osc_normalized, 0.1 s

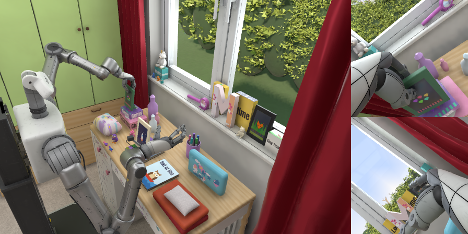R 527 -328 177, 80 58 14, 56 -81 18, 104, tips 9 -10 133, 25 112 135, 7 113 135, -11 113 131. L 618 291 72, 2 -1 -100, -100 -2 -2, 6, tips 17 -40 132, 24 -61 135, 7 -62 135, -11 -64 133. Camera -7 -1109 838, 49 68 -54, 82 -57 3

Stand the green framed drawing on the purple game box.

[0.000, 0.000, 0.000, 0.000, 0.000, 0.000, -1.00, 0.000, 0.000, 0.000, 0.000, 0.000, 0.000, 0.000, 0.000, 0.000, 0.000, 0.000, 0.000, 0.000, 0.000, -0.025, 0.000, 0.000, 0.000, 1.00, 0.000, 0.000, 0.000, 0.000, 0.000, 0.000, 0.000, 0.000, 0.000, 0.000, 0.000, 0.000]
